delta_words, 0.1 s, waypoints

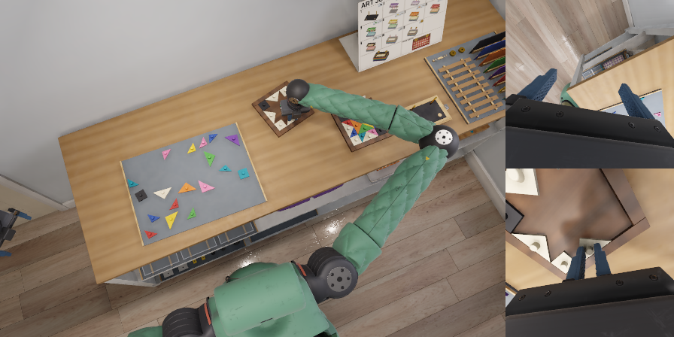R 156 1396 699, 0 100 0, 99 0 16, 17. L -752 1177 182, 0 100 0, 34 0 94, 110. Camera 2222, -1 95 32, 100 1 0

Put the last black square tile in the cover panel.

R up 20 tipaway 0 open 7 L right 0
